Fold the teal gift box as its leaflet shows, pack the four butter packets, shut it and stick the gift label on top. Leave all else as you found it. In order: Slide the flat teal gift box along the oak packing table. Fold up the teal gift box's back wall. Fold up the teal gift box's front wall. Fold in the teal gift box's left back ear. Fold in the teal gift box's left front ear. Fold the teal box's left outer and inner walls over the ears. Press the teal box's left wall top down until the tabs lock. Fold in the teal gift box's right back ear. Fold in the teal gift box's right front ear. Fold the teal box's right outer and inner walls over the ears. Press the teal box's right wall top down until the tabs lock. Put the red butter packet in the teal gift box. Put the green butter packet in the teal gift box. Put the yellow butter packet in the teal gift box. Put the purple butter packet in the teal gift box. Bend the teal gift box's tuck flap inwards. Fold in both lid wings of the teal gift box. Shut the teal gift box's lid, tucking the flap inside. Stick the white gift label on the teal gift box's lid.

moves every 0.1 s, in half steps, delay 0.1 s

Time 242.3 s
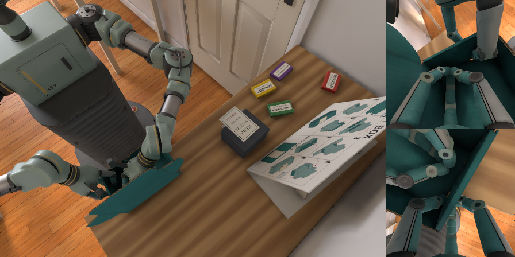C564 R417694294536593500418531451004t500485645i505505643m495506642e328637273 L433690286445569453438504578000t500508647i507497648m494496646e477654384

L488524495
L491520498
L494522500
L497522500
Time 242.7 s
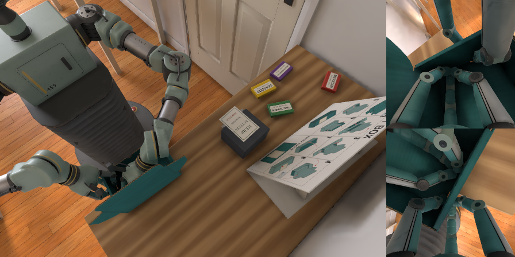C564 R417694294536593500418531451005t500484645i506505643m495506642e328637273 L431694285446569453438505578000t500508647i507497648m494496646e475657383

L499520502
Rt500519489i482488486m516488487 Li495502497
Rt500522487i479486483m519486484
Rt500524485i477485479m521485481 L496510502i495502497m501503499
Ri477485480 Lt500495497i493503496m502503498
